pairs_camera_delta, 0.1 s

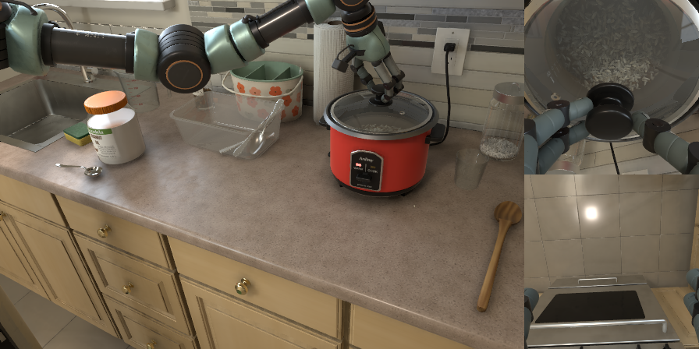R -156 372 231, 9 82 56, 49 -53 69, 126, tips 0 -75 146, 12 74 147, -12 74 147. L 241 -176 849, 41 61 67, -52 -45 73, 33, tips 0 25 145, 12 -24 146, -12 -26 146. Camera 580, -9 -82 -56

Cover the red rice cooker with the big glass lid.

R: position x=+1 y=+0 z=+0 rotation rx=+0.0 ry=+0.0 rz=-0.1 | L: position x=+0 y=+2 z=+1 rotation rx=-0.1 ry=-0.1 rz=+0.1 grip=-15 thumb thumb_x=+0 thumb_y=-17 thumb_z=-6 index index_x=+0 index_y=+13 index_z=-4 middle middle_x=+0 middle_y=+15 middle_z=-4
